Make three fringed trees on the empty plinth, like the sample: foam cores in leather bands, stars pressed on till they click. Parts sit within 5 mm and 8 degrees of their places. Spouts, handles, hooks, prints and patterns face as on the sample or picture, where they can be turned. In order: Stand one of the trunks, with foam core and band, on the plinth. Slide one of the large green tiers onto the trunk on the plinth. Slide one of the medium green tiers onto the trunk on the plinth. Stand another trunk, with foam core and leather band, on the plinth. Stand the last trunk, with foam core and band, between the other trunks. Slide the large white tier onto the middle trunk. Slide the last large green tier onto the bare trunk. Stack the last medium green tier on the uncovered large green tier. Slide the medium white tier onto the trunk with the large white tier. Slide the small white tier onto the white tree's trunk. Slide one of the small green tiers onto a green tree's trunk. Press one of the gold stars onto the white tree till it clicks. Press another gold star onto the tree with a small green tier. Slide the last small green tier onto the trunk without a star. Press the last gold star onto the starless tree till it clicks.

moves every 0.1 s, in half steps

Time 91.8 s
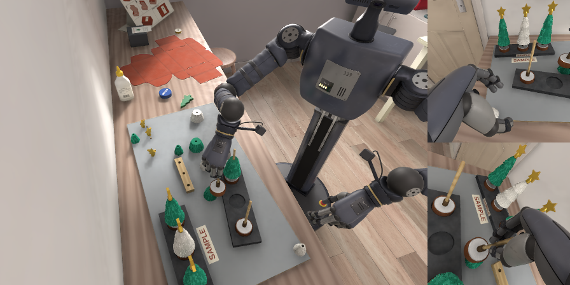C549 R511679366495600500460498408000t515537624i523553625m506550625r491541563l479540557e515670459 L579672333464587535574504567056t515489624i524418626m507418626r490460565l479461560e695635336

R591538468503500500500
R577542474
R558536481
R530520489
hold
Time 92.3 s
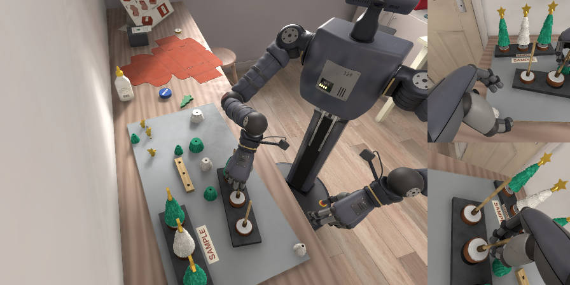C549 R524687362495600501460499408000t515537624i523553625m506550625r491541563l479540557e521674454 L579672333464587535574504567056t515489624i524418626m507418626r490460565l479461560e695635336

R499500502
hold
hold
hold
R499504502501500496500
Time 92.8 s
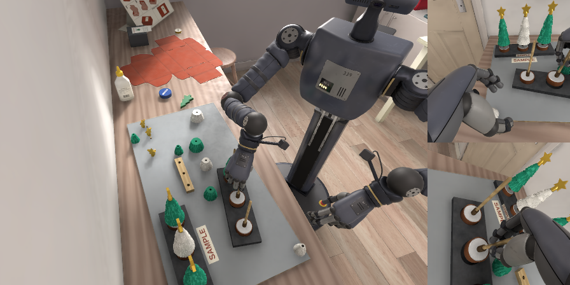C549 R524687362496600501460500408000t515537624i523553625m506550625r491541563l479540557e521674455 L579672333464587535574504567056t515489624i524418626m507418626r490460565l479461560e695635336

R497510503502500494500
R497516503501500496500
R499518502
R500516500
R500514500
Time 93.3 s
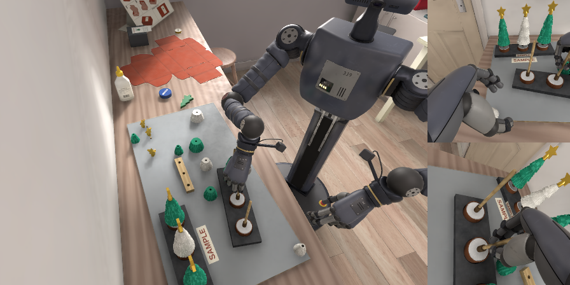C549 R523691362499600502460501408000t515537624i523553625m506550625r491541563l479540557e521675456 L578672333464587535574504567056t515489624i524418626m507418626r490460565l479461560e695635336

hold
hold
hold
R500498500t499502500m500499500
R500494500t500501500i500499500
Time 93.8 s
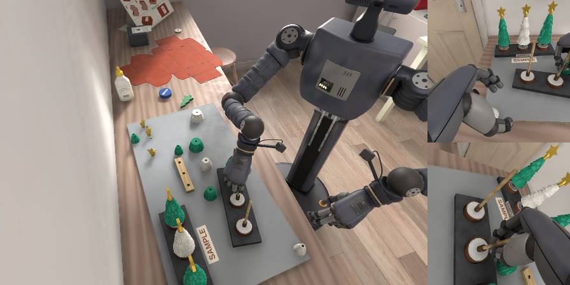C549 R523691362498600502460501408000t515537625i523553625m506550625r491541563l479540557e521676456 L579672333464587535574504567056t515489624i524418626m507418626r490460565l479461560e695635336

R500490500t500499500i500501500m500501500e494490498
R500484500t500498500i500502500m500502500
R502468501t500496500i500504500m500504500
R502458501t500495500i500505500m500505500
R500470500t500489500i500513500m500516500r500500501l500500501
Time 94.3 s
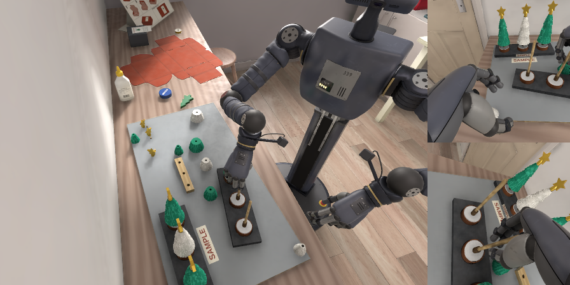C549 R523684362498600502460501408009t515532625i524558626m506554625r491541563l479540557e520673454 L578672333464587535574504567056t515489624i524418626m507418626r490460565l479461560e695635336

R500490500i500512500m500516500r500500502l500500502
Rt500494500
Rr500500502
hold
hold
R498460499t500497500i500503500m500503501
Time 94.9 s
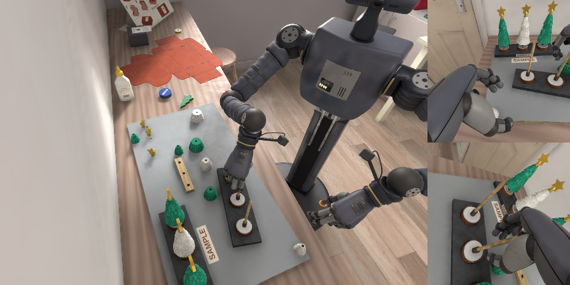C549 R523683362498600502460501408030t515524625i524569626m506569625r491541566l479540559e520672454 L578672333464587535574504567056t515489624i524418626m507418626r490460565l479461560e695635336

R494422498t500489500i500511500m500511501l500499501
R470418492498500496500t500481500i500519500m500519500
R443444493498500490500t500480500i500520500m500520500
R431480522495500488500
R431512562493500486500
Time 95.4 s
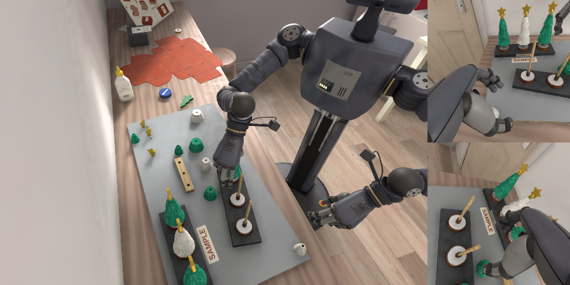C549 R514668363504600500460502408073t515503625i524591626m506591626r491541566l479539560e515664452 L579672333464587535574504567056t515489624i524418626m507418626r490460565l479461560e695635336

R439528587493500486500
R448528595493500486500
R453528594495500488500
R455528593495500488500
R456530594495500488500
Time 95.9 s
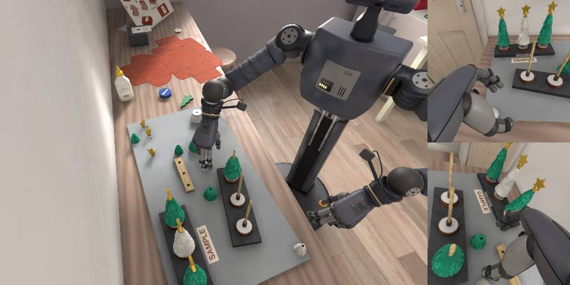C549 R500676387516599494460501408077t515501625i524592626m506593626r491541566l479539560e512672478 L579672334464587535574504567056t515489624i524418626m507418626r490460565l479461560e695635336

R456530597495500488500
R458528598495500488500
R459528597495500488500
R462530596495500488500
R462530596496500486500
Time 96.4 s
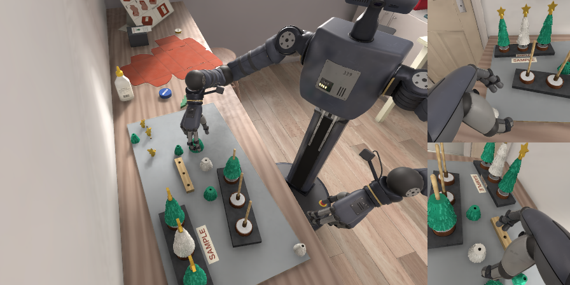C549 R489683413527596489460500408077t515501625i524592626m506593626r491541566l479539560e515674505 L578672334464587535574504567056t515489624i524418626m507418626r490460565l479461560e695635336

R461530598496500486500
R463530598495500488500
R468530599495500488500
R469528600496500489500
R471528601496500489500
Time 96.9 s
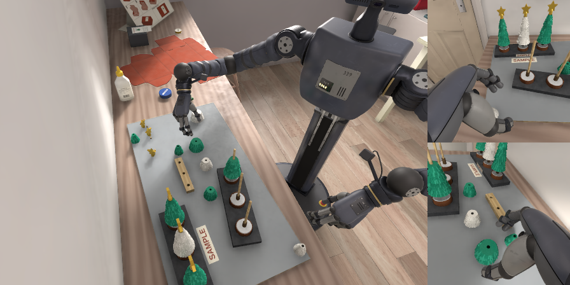C549 R480691439538591484460500408077t515501625i524592626m506593626r491541566l479539560e522672523 L578672334464587535574504567056t515489624i524418626m507418626r490460565l479461560e695635336

R475530600495500488500
R479530601496500486500
R484530602496500486500
R487528605495498488500
R489528602496498489500
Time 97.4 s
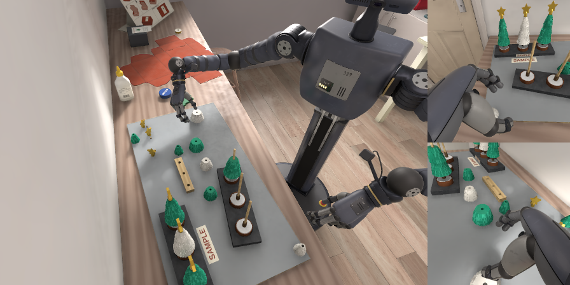C549 R475699466548585479460500408077t515501625i524592626m506593626r491541566l479539560e530672533 L578672334464587535574504567056t515489624i524418626m507418626r490460565l479461560e695635336

R492524586498500490500
R494518566498500493500
R496510536498500496500
hold
hold
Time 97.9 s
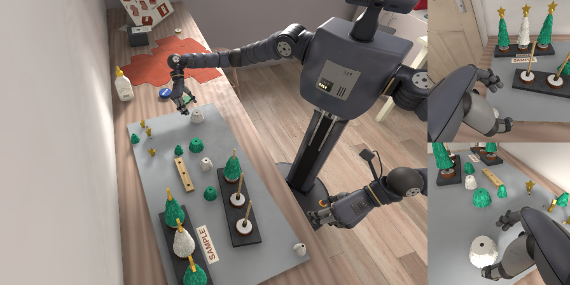C549 R474702481553582477460500408077t515501625i524592626m506593626r491541566l479539560e531671535 L578672334464587535574504567056t515489624i524418626m507418626r490460565l479461560e695635336

hold
R516518493t500503500i500497500m500496500
R532536488t500504500i500496500
R535542487m500496500
R526536488t500504500i500496500m500495500
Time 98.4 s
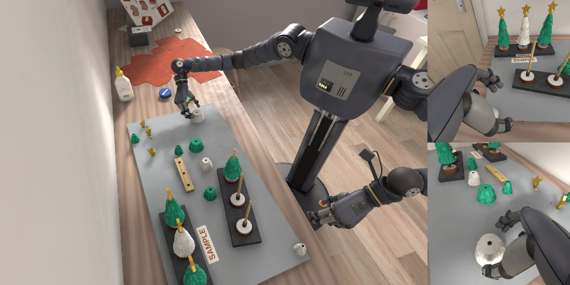C549 R479708479553582477460500408070t515504625i524589626m506589626r491541566l479539560e536675536 L578672334464587535574504567056t515489624i524418626m507418626r490460565l479461560e695635336

R515528492i500496500m500495500
R505518497t500503500i500496500m500495500
Rt500503500i500496500m500495500
R500502500t500503500i500496500m500495500
Rt500504500i500496500m500494500
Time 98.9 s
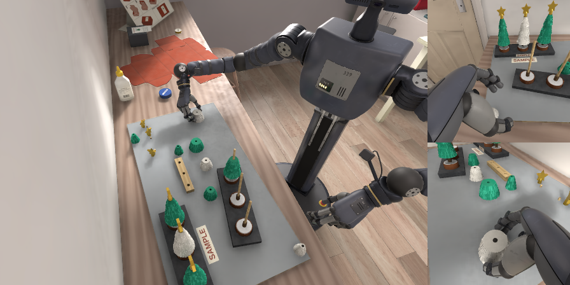C549 R481713478553582477460500408059t515509625i524583626m506581626r491541566l479539560e538676535 L578672334464587535574504567056t515489624i524418626m507418626r490460565l479461560e695635336

Ri500495500m500494500
Rt500504500i500495500m500494500
Rt500499500i500495500m500500499
Ri500494500
Ri500494500
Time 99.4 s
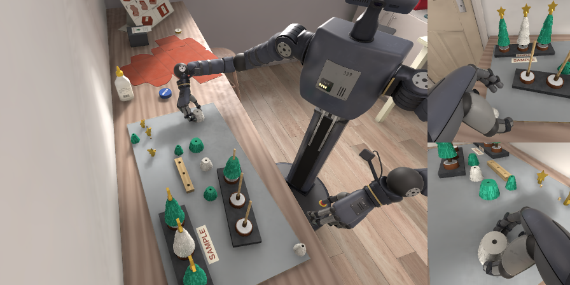C549 R481712478553582477460500408053t515509625i524576626m506578625r491541566l479539560e538676535 L578672334464587535574504567056t515489624i524418626m507418626r490460565l479461560e695635336

R501496498i500494500
R502474494t500503500i500499500m500499500l500501499
R505452485r499500499l500501498
R512440458r499500498
R519438432t500504500m500499500
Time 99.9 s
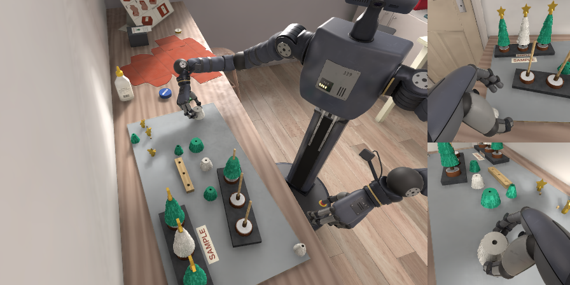C549 R482704473553582477460500408052t515509625i524574626m506578625r490541565l479540558e537675536 L578672334464587535574504567056t515489624i524418626m507418626r490460565l479461560e695635336

R522442416i500498499m500498500
R522446410r500500499
R523448409t501503500l500500499
R524448410
R524450410
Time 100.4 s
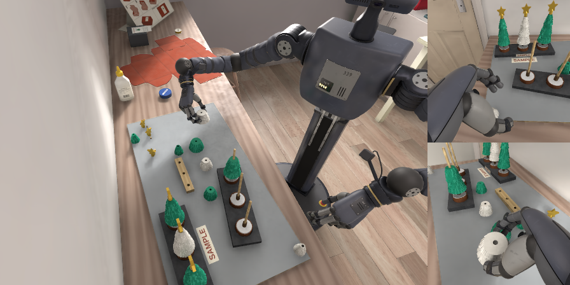C549 R488689450553582478461500408051t515510625i524574625m506577625r490540564l478540557e530674530 L578672334464587535574504567056t515489624i524418626m507418626r490460565l479461560e695635336

R523452409
R523452409500500500500
R524452410
R524452410
R523454409
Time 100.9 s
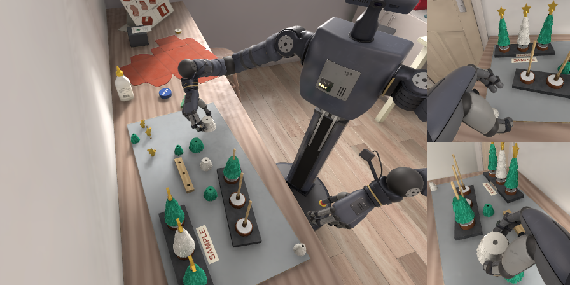C549 R495677426553582478461501408050t515510625i524574625m506576625r490540563l478540557e519672518 L578672333464587535574504567056t515489624i524418626m507418626r490460565l479461560e695635336

R524454407e467500422
R524456407e471500414
R525458406
R525462406
R525468403
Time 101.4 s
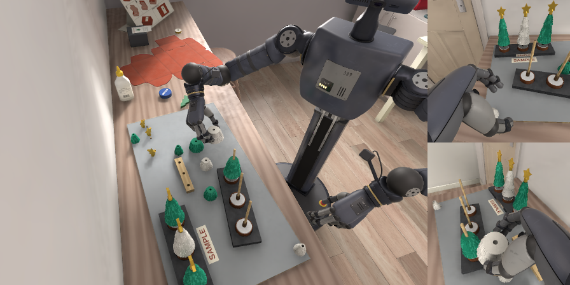C549 R501665400553582478461501408050t515510625i524574625m506576625r490540563l478540557e510670495 L578672333464587535574504567056t515489624i524418626m507418626r490460565l479461560e695635336

R527474402
R528480400
R528486400
R526490399
R525494403
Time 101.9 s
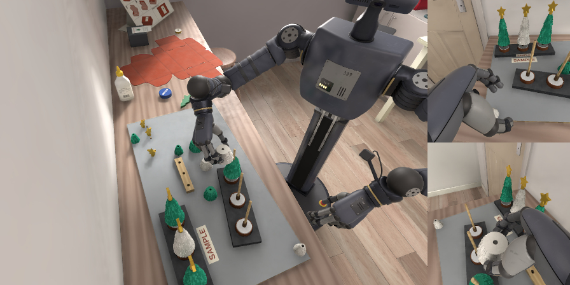C549 R508660373553582478461501408050t515510625i524574625m506576625r490540563l478540557e510667470 L578672333464587535574504567056t515489624i524418626m507418626r490460565l479461560e695635336

R522496416
R516498435
R509500465
R503500490
hold
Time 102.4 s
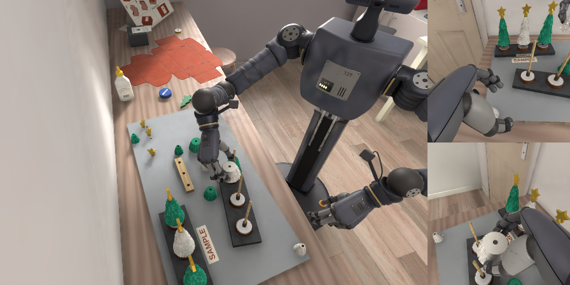C549 R512660359553582478461501408050t515510625i524574625m506576625r490540563l478540557e512664458 L579672333464587535574504567056t515489624i524418626m507418626r490460565l479461560e695635336

hold
hold
hold
R536504510501500508500
R567506518503500515500
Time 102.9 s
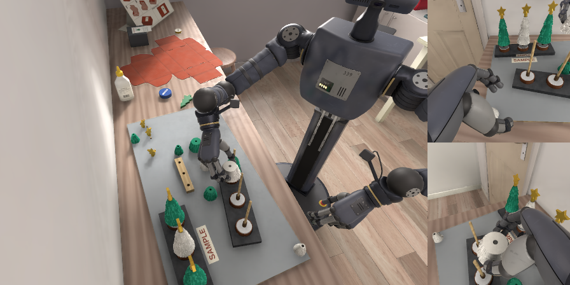C549 R514660360551583478460500408050t515510625i524574625m506576625r490540563l478540557e512665459 L578672333464587535574504567056t515489624i524418626m507418626r490460565l479461560e695635336

R561510515502500513500
R533510507
R511518502
R500520500
R497514500
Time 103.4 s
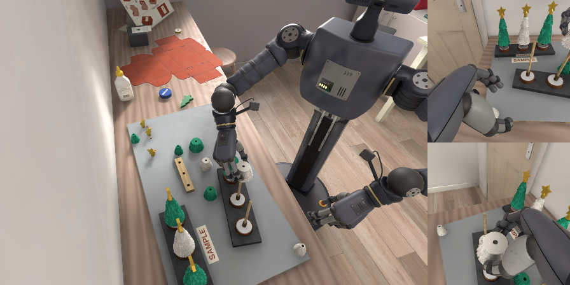C549 R523664362546586479460498408050t516510625i524574625m506576625r490540563l478540557e514669461 L578672333464587535574504567056t515489624i524418626m507418626r490460565l479461560e695635336

hold
hold
hold
R500530500
R500560500
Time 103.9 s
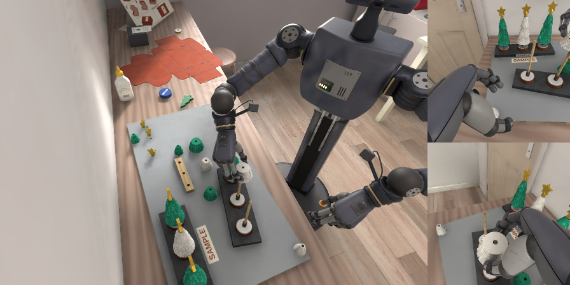C549 R523667362546586479460498408050t516510625i524574625m506576625r490540563l478540557e514670462 L579672333464587535574504567056t515489624i524418626m507418626r490460565l479461560e695635336

R500578500
R498580499t499502500l501500500
R498584499
R500582497
R501572498
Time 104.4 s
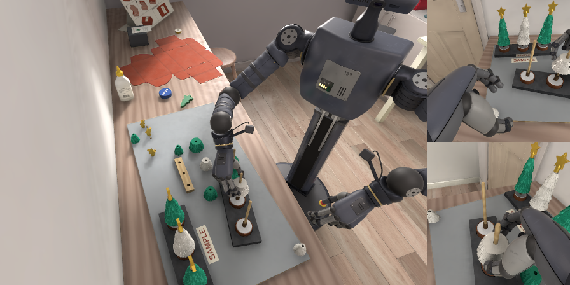C549 R522689361546586479461499408050t515510625i524574625m506576625r490540563l479540557e519678468 L578672333464587535574504567056t515489624i524418626m507418626r490460565l479461560e695635336

R500556500
R500530500
R500510500
hold
hold
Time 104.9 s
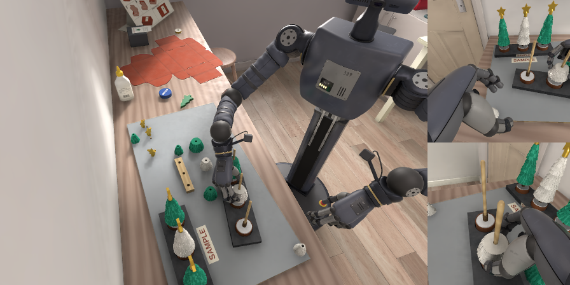C549 R522696361546586479461498408050t515510625i524574625m506576625r490540563l479540557e522681469 L578672333464587535574504567056t515489624i524418626m507418626r490460565l479461560e695635336

R500502500t501502500
R500506500t500501500i500499500
Rt500499500i500501500m500501500
R499500502t500498500i500502500m500503500
R495490503t500496500i500504500m500504500
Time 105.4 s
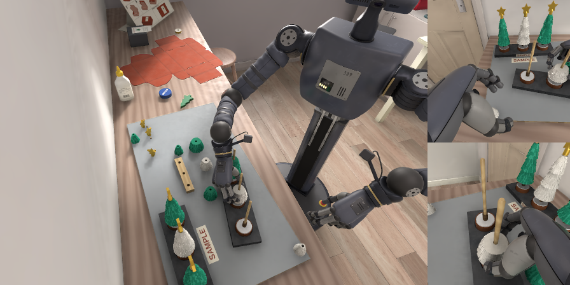C549 R522697361546586479460498408053t515509625i524575625m506578625r490540563l479540557e522681469 L578672333464587535574504567056t515489624i524418626m507418626r490460565l479461560e695635336

R488478505t500495500i500505500m500505500
R474458512t500489500i500516500m500513500r500500501l500500501
R458442522t500493500i500515500m500512500r500500502
R435454536t500497500m500509500l500500502
R419478549500500497500
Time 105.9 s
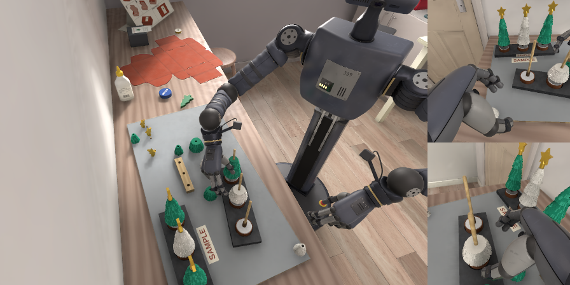C549 R511687367546586479460498408077t515500625i524592625m506592625r490540565l478540559e516676471 L579672333464587535574504567056t515489624i524418626m507418626r490460565l479461560e695635336

R412502559r500500501
R414516563500500497500l500499501
R419524570500500497500
R425524575500500497500
R434524583500500497500
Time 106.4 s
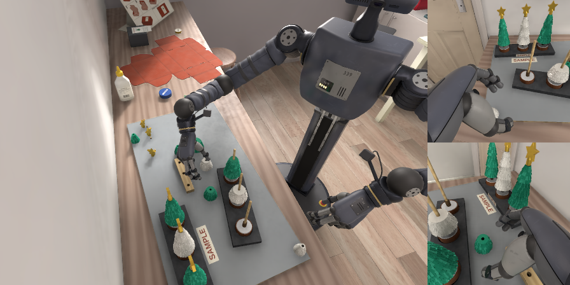C549 R489691386549585478460499408077t515501625i524592625m506592625r490540566l478539560e512674484 L578672333464587535574504567056t515489624i524418626m507418626r490460565l479461560e695635336

R441524587500500497500
R449524590500500497500
R455524596500500497500
R465524599500500497500
R474524601500500497500
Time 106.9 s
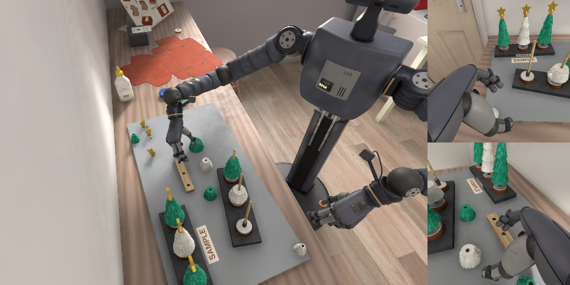C549 R477698411551583477460499408077t515501625i524592625m506592625r490540566l478539560e513672501 L578672333464587535574504567056t515489624i524418626m507418626r490460565l479461560e695635336

R482522603500498497500
R489522602500498497500
R494518587500500497500
R497514568
R499508538501500498500
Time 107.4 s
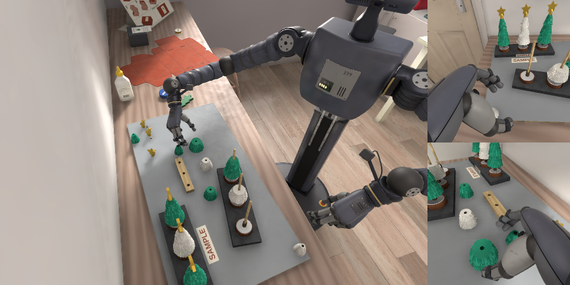C549 R475702434552582477460500408077t515501625i524592625m506592625r490540566l478539560e518671517 L578672334464587535574504567056t515489624i524418626m507418626r490460565l479461560e695635336

hold
hold
hold
R516518493t500502500i500495500m500496500
R530536486t500503500i500494500m500495500
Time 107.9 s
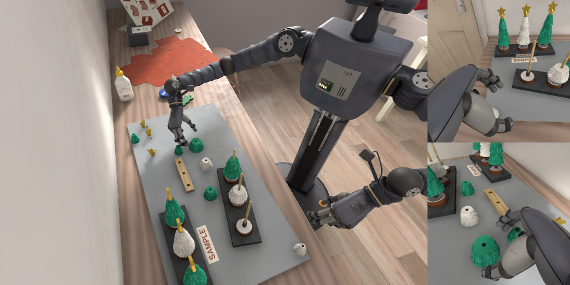C549 R477705433553582478460500408074t515502625i524590625m506590625r490540566l478539560e519671518 L578672333464587535574504567056t515489624i524418626m507418626r490460565l479461560e695635336

R533542486i500494500m500495500
R526538488t500503500i500494500m500495500
R515528492t500503500i500495500m500495500
R505516497t500503500i500495500m500495500
R502506501t500503500i500495500m500495500
